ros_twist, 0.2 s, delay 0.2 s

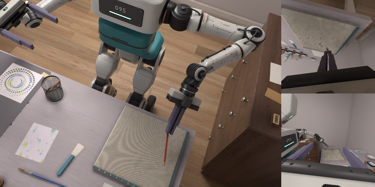R 427 -179 361, 8 99 -7, 99 -9 -12, 128. L 467 379 113, 74 -3 -68, -23 93 -29, 6. Camera 932 337 1032, -53 -12 -84, -38 92 11

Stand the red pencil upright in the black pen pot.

right_twist: {linear: {x: 0.000, y: 0.000, z: 0.000}, angular: {x: 0.00, y: 0.00, z: 0.00}}
right_gripper: {position: 0.128}
left_twist: {linear: {x: -0.002, y: -0.160, z: 0.116}, angular: {x: -0.67, y: 0.15, z: 0.17}}
left_gripper: {position: 0.000}
